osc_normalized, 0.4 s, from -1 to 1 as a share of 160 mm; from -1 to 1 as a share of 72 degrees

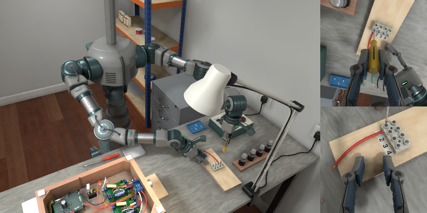R 623 194 35, 37 65 -67, 87 -49 0, 32. L 678 251 175, 1 -1 -100, 23 -97 1, 15. Base. Camera 1165 -449 981, -66 44 -61, 54 84 3

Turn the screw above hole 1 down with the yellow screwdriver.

[0.000, 0.000, 0.000, 0.000, 0.000, 0.000, 0.34, 0.006, 0.000, -0.013, 0.001, 0.004, 0.001, 1.00, 0.000, 0.000, 0.000]
